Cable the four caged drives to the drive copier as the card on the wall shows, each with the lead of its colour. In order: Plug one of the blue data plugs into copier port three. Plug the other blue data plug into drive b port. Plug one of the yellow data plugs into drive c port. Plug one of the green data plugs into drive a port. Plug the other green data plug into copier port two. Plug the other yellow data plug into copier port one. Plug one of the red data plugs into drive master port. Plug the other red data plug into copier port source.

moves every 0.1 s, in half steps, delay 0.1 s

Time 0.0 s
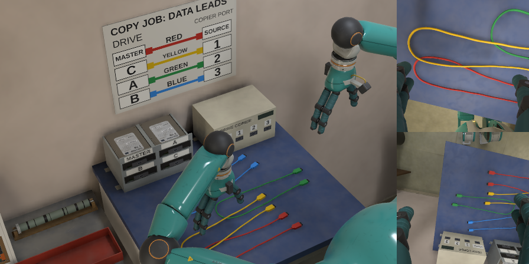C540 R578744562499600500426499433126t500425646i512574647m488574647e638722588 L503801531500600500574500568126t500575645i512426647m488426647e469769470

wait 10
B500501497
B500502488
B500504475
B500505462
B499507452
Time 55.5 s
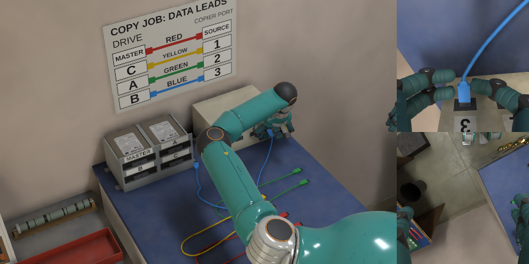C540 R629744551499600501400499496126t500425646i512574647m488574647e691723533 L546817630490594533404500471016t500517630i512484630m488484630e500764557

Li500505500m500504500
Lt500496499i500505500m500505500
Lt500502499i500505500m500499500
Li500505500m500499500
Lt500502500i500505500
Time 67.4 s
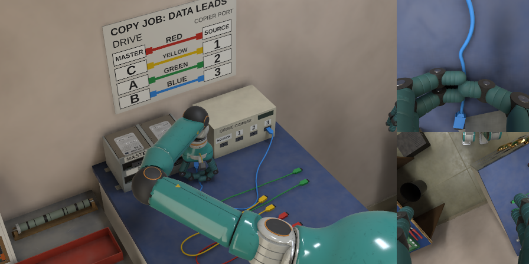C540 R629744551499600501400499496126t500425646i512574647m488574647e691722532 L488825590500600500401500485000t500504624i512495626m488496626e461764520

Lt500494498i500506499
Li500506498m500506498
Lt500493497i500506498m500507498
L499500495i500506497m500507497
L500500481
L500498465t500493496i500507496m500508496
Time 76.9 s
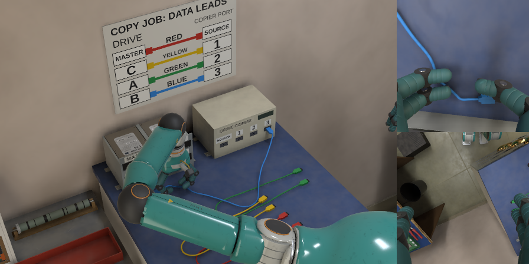C540 R629744551499600501400500496126t500425646i512574647m488574647e691722533 L472817573500600500419500442027t500523630i512479631m488479630e455759500

L493498508
L498500503
hold
hold
L490494497t500504500i500496500m500496500
L478486494t500511501i500488502m500488502
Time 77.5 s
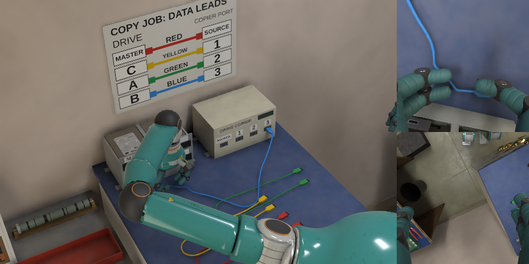C540 R629744551499600501400499496126t500425646i512574647m488574647e691722533 L470817575500600500425500434027t500523630i512479631m488479630e455759502

L457482491t500514507i500480513m500480513
L439482485500502500500t500521515i500481515m500481515
L430486482t500517514i500487511m500487511
L435492485t500511508i500492505m500493505
L457508491i500495502m500495502
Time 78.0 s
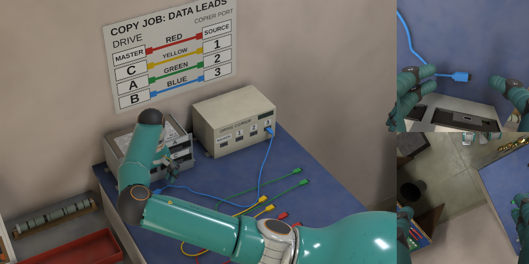C540 R629744551499600501400499496126t500425646i512574647m488574647e691723533 L457813572501600500424501435070t500544643i512457645m488457645e455758497

L483520497
L496516500
Lt500501500
hold
hold
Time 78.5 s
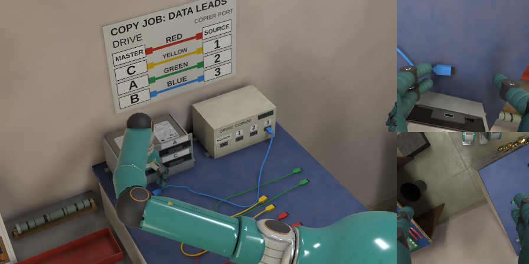C540 R629744551499600501400499496126t500425646i512574647m488574647e691723533 L452815571501600500424500435079t500548645i512452647m488452647e455758496

L499508502499506502500
L497516505499510502500
L497520505
L499520502
L500518500
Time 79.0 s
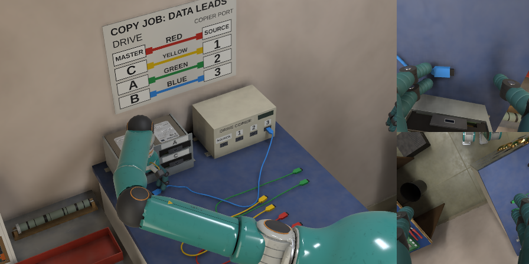C540 R629744551499600501400499496126t500425646i512574647m488574647e691723533 L451819571500600500422500438080t500549645i512452647m488452647e455759497

L500512500
L500506500
hold
hold
L500504496
L502502489
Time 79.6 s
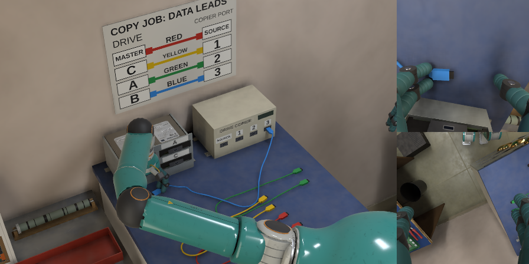C540 R629744551499600501400499496126t500425646i512574647m488574647e691722533 L451820571500600500422500438080t500549645i512452647m488452646e454759497

L502502480
L502502473
L502502469
L502502464m500501500
L502502464
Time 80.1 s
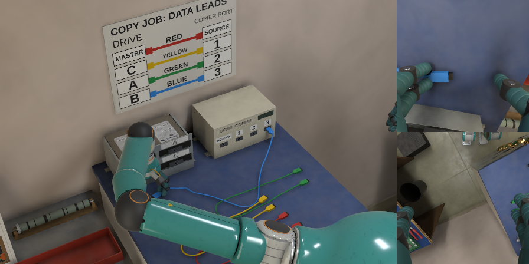C540 R629744551499600501400499496126t500425646i512574647m488574647e691723533 L452820567500600500422500438081t500549645i512451646m488451646e454757492

L502502469
L500502472i500501500
L502502478
L502502485i500502500
hold
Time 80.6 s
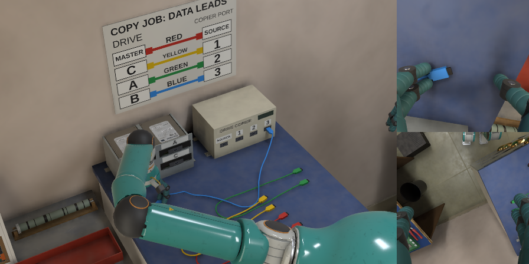C540 R629744551499600501400499496126t500425646i512574647m488574647e691723533 L452820559500600500422500438081t500549645i512451646m488452646e455754485

Lm500501501
hold
Li500502501
L500496500500500500500i500501500
L500488500
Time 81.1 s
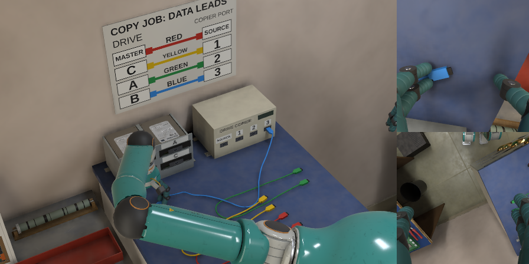C540 R629744551499600501400499496126t500425646i512574647m488574647e691722533 L452820558500600500422500438080t500549645i512452647m488452647e455753484

L500476500i500499500
L499466502i500499500m500500499
L499464502
L500472500
L500482500m500499500
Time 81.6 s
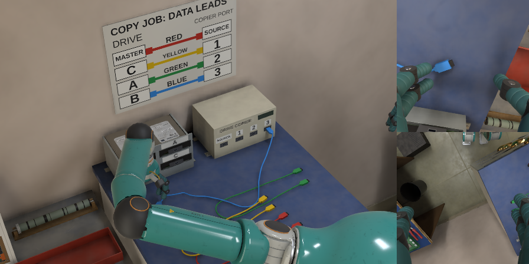C540 R629744551499600501400499496126t500425646i512574647m488574647e691722533 L452813558500600500422500438080t500549645i512452647m488453647e455753483

hold
hold
hold
L502488497t500492496i500508494m500509494
L508472491t500488490i500512489m500512489
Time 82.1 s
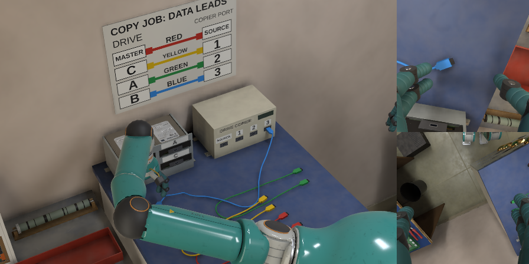C540 R629744551499600501400500496126t500425646i512574647m488574647e691722533 L452811558500600500422500438080t500549645i512452647m488452647e455753483

L516452484500502500500t500489489i500513486m500513486
L529442482500506500500t500488488i500512489m500512489
L560446489500516500500t500491492i500511494m500511494
L593458497500528500500i500511497m500511497
L612470503498534499500i500506499m500506499
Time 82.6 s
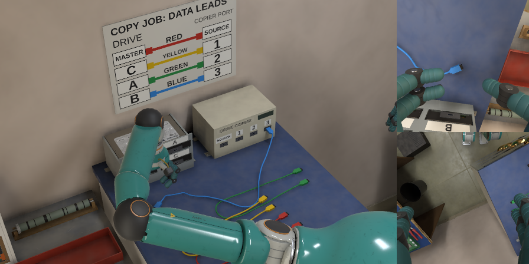C540 R629744551500600501400500496126t500425646i512574647m488574647e691722533 L462799554500600501417500445042t500531631i512472631m488472631e456751480

L619478507498538499500t500498499i500505499m500505499
L622480509498540499500t500495500i500503500m500503500
L622480509498538499500i500501500m500501500
L620480508499538497500t500492499i500503499m500502499
L621480507499538497500t500500499i500501500m500501500e518512596
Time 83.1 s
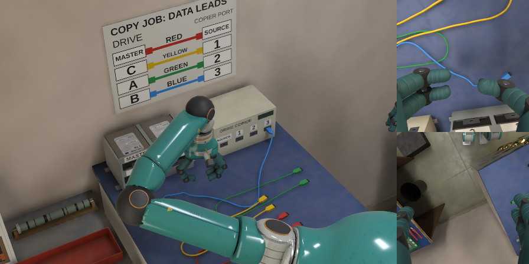C540 R629744551500600501400500496126t500425646i512574647m488574647e691722533 L495792556499600500403499477030t500525629i512478631m488478631e455754494

L623480508499538497500t500497498i500505498m500505498e528506602
L620480508500538500500t500500501i500500501m500500501e543502611
L618482509498536499500t500498500i500502500m500502500e551490602
L612482508499534497500t500500501i500498501m500498501e556472582
L595484505501530498500e555462560
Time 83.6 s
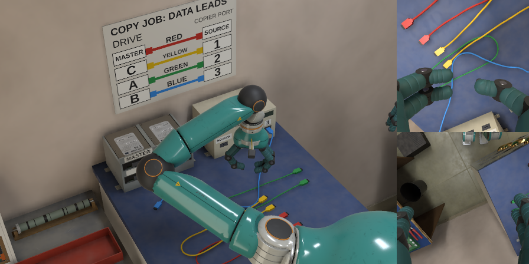C540 R629744551500600501400500496126t500425646i512574647m488574647e691722532 L527787559499600500401499513024t500522629i512481630m488481630e464755523

L577488504500524500500t500500501e549468547
L556492503498518499500e538470530
L536496502499512497500e524478514
L518496501501506498500e510488503
hold
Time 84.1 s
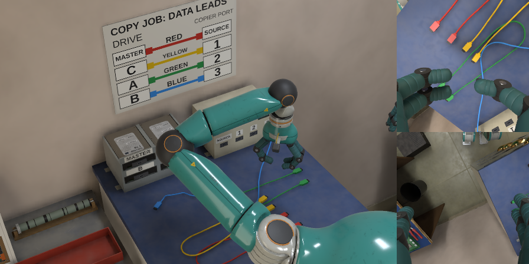C540 R629744551499600501400500496126t500425646i512574647m488574647e691722533 L543784560499600500405500530026t500522630i512479631m488479630e476747534

hold
hold
hold
L501502498498500499500
L505504496498502496500
L512506491495506492500
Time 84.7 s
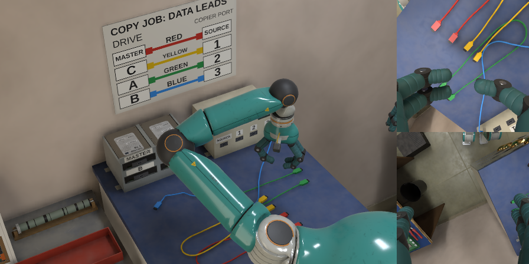C540 R629744551499600501400499496126t500425646i512574647m488574647e691723533 L544784559500600499405500530026t500522630i512479631m488479630e477746534

L518506485491508488500
L526508480487510483500e495504497
L532510477483510478500e493504496
L540508472481512473500e491506495
L545504466480512467500e490510494
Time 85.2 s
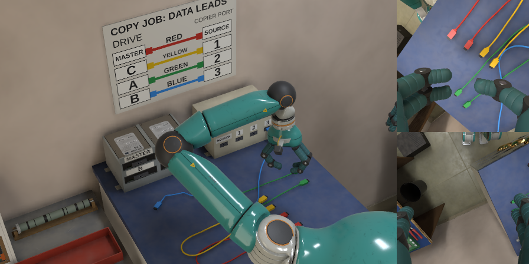C540 R629744551499600501400499496126t500425646i512574647m488574647e691723533 L549786556510599491408513536026t500522630i512479631m488479630e476748534

L550498462478512462500e490512494
L554492464476510458500e488512493
L559484467476506454500e488514493
L561474471475502448500e484518491
L563462477474498445500e484518491
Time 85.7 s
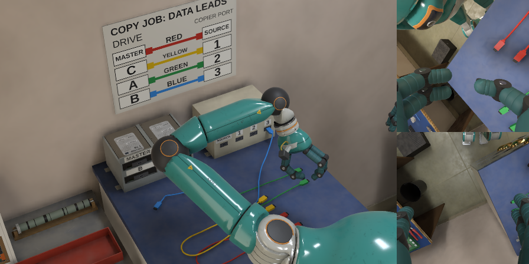C540 R629744551499600501400499496126t500425646i512574647m488574647e691723533 L565785545544584468425554538026t500522630i512479631m488479630e473751532

L562452490475490444500e486514489
L559446507476482442500e484518488
L550440525477476440500e483516485
L543440546478466443500e483518485
L531444569478456447500e483520485
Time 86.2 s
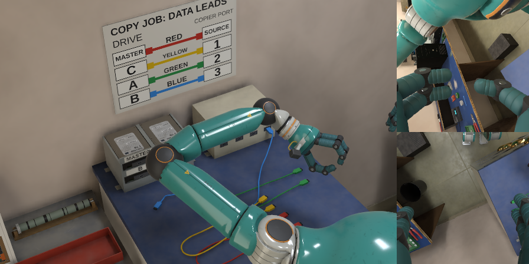C540 R629744551499600501400499496126t500425646i512574647m488574647e691723533 L580772543579547461457588519026t500522630i512479631m488479630e469755530

L517456589476448454500e482518483
L499474608477442461500e482520483
L481498623475434471500e482518480
L462524631472430484500e483518481
L451544627471430494500e485514482
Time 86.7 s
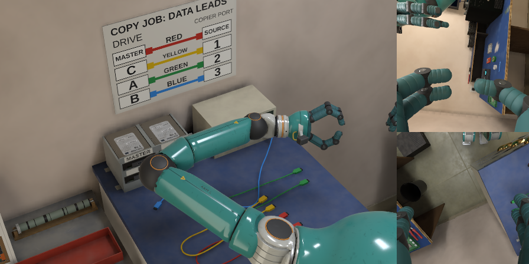C540 R629744551499600501400499496126t500425646i512574647m488574647e691723533 L585760571600501504500599487026t500522630i512479631m488479630e465759525

L447552610467434501500e491510488
L449558591461440507500
L451558567458446512500e499500497
L450564549456450516500e501496498
L452562534453454516500e503490502
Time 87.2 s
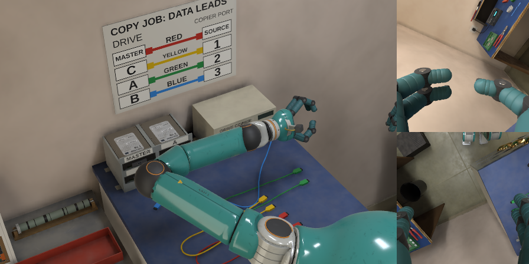C540 R629744551499600501400499496126t500425646i512574647m488574647e691722532 L571774600581514557513590459026t500522630i512479631m488479630e463761523

L458548524448456509500e508490510
L467530513447458503500e515490518
L473522503445460502500
L478516487445462502500
L480516472447464503500
